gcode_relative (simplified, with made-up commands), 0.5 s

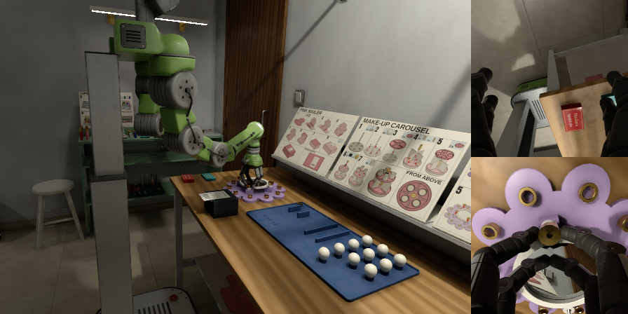R 514 58 65, 0 0 -100, -53 85 0, 20, tips 19 -17 147, 18 18 146, -18 6 143, -18 -6 143. L 270 564 150, 0 0 -100, 95 -31 0, 126, tips 18 74 147, 18 -74 147, -18 -74 147, -18 74 147. Base. Camera -130 -1120 539, 41 88 -25, 91 -42 4

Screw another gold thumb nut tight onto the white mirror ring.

T1 G91 G1 X-1.5 Y-17.7 Z0.2 A0.1 B-0.3 C-63.4 S4.7
T1 M100 (thumb) -0.5 -2.4 1.0
T1 M100 (index) 0.0 3.4 2.3
T1 M100 (middle) 0.0 3.9 2.1
T1 M100 (ring) 0.0 -3.9 2.1
